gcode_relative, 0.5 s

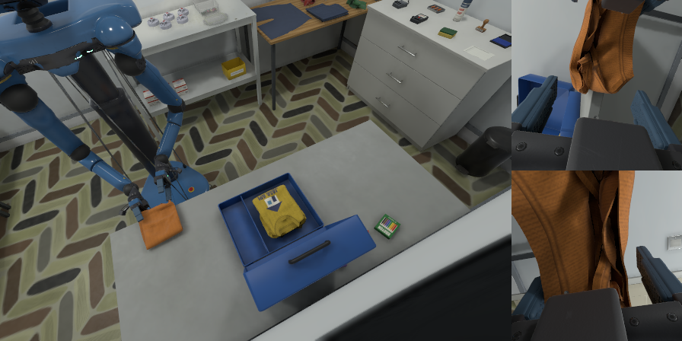R 500 -52 780, 99 15 -2, 2 0 100, 94. L 398 74 786, 98 -16 -7, -7 0 -100, 93. Base. Camera 1144 329 1823, -53 18 -83, 43 90 -8

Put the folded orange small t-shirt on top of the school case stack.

T1 G91 G1 X-11.4 Y-1.8 Z11.9 A-0.3 B3.6 C-0.7 S94.0
